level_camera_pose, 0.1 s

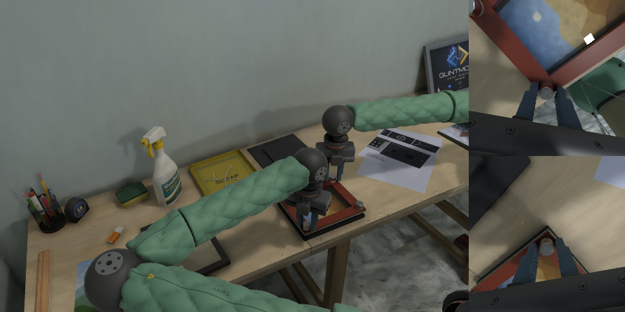R 243 790 909, 0 100 0, 100 0 -7, 28. L 133 790 717, 0 100 0, 88 0 -48, 27. Camera 844, -5 60 80, 100 9 0
R561697477500600500600500493028 L533697429500600500588500452027

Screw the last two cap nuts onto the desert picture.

R561698477500600500592500540028 L533697429500600500600500498027
